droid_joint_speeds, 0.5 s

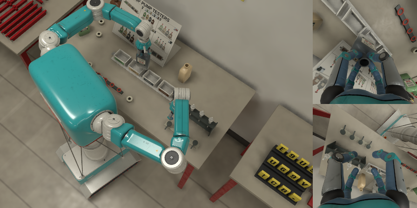R joints 74 93 -59 125 106 -91 -40, 353 -361 280, 1 0 -100, 0 100 0, 50, tips 0 -32 123, 32 0 123, 0 32 123, -32 0 123. L joints 83 31 -65 88 -93 96 -91, 464 67 208, 0 1 -100, -96 -28 0, 20, tips 0 15 123, 17 0 122, 0 -18 123, -17 0 122. Torso joints 474. Base. Camera -178 -776 1796, 29 31 -91, 79 -61 4

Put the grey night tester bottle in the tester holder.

[0.00, 0.00, 0.00, 0.00, 0.00, 0.00, 0.01, 0.60, 0.000, 0.000, 0.000, 0.000, 0.000, 0.000, 0.000, 0.000, 0.000, 0.000, 0.000, 0.000, 0.00, 0.01, 0.00, 0.01, 0.00, 0.00, 0.00, 0.96, 0.000, 0.000, 0.000, 0.000, -0.002, 0.000, 0.000, 0.000, 0.000, 0.000, -0.002, -0.001, 0.000, 0.008, 0.015, -0.355]
